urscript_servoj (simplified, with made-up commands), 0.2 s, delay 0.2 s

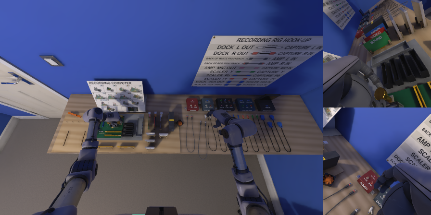R joints -8 26 123 28 -75 0, 432 -330 246, 0 0 -100, 96 26 0, 62, tips 15 8 124, 24 85 125, 5 85 125, -11 40 66, -27 38 59. L joints 16 22 70 57 -82 -83, 468 347 84, 0 1 -100, -30 95 1, 8, tips 14 -30 124, 22 -63 126, 5 -44 64, -12 -41 57, -27 -39 52. Torso joints 776. Base. Head 0 66. Camera 220 0 926, 41 0 -91, 0 -100 0
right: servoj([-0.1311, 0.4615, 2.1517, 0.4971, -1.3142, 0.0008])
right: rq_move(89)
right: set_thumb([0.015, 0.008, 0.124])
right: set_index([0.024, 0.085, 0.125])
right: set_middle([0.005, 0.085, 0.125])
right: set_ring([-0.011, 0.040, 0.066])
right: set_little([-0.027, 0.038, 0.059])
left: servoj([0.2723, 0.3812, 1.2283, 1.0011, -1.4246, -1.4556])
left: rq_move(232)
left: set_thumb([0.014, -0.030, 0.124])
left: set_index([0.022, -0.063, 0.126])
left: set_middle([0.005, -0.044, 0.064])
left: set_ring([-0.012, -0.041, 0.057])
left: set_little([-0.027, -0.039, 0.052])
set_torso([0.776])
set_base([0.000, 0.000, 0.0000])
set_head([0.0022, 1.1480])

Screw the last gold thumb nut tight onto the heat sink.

right: servoj([-0.1323, 0.4634, 2.1527, 0.4994, -1.3142, 0.0025])
right: rq_move(91)
left: servoj([0.5222, 0.3064, 0.8683, 0.8512, -1.7052, -2.0122])
left: rq_move(255)
left: set_thumb([0.014, -0.031, 0.124])
left: set_index([0.022, -0.062, 0.126])
left: set_ring([-0.012, -0.041, 0.056])
left: set_little([-0.028, -0.039, 0.052])
set_base([0.000, 0.000, -0.0001])
